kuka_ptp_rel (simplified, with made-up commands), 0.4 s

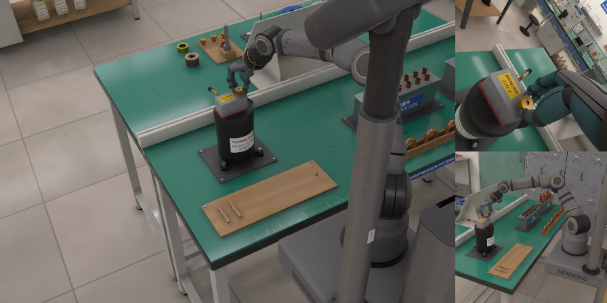R joints 38 44 58 79 -38 39 1, 622 40 239, 1 0 -100, 94 34 1, 16, tips 11 26 104, 20 55 105, 5 53 105. Torso joints 581. Base. Camera -506 585 1099, 69 -30 -66, -45 -89 -7

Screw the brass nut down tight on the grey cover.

PTP_REL {A1 -4.90, A2 -4.29, A3 -6.10, A4 1.84, A5 -4.46, A6 -0.58, A7 16.61}
GRIP(0.1)
SET_thumb({thumb_x 1.4, thumb_y 0.7, thumb_z 0.4})
